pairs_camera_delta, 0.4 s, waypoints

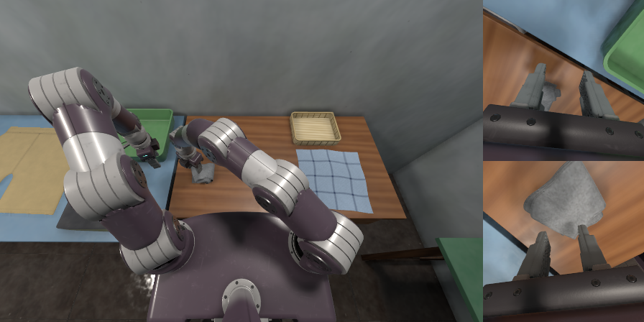R -209 30 840, -1 50 87, 88 42 -23, 40. L -360 -5 785, 0 50 87, -34 -82 47, 48. Base. Head 0 60. Camera 1643, 0 -49 -87

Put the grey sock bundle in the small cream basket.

R: position x=+15 y=-1 z=+0 rotation rx=-0.1 ry=+16.8 rz=+28.8 | L: position x=+0 y=+0 z=+0 | base forward=+0 left=+0 turn_left=+0.0 | head pan=-0.1 tilt=-0.1
